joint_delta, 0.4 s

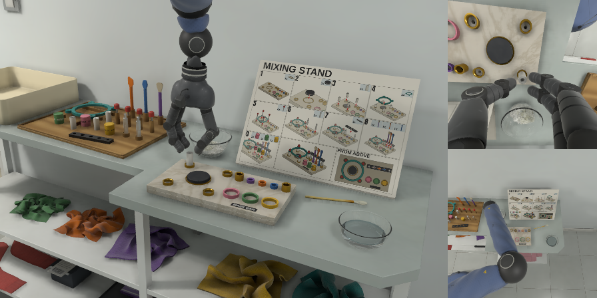R joints 107 46 -124 103 -64 9 30, 761 -319 83, -1 6 -100, -42 91 6, 22, tips 0 -23 176, 15 22 178, -15 21 178. Torso joints 743. Base. Camera 133 -1138 518, 62 68 -40, 75 -66 3

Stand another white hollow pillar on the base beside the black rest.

R503442535545485501624501t500500500i500500500m500500500 T499 B500500500
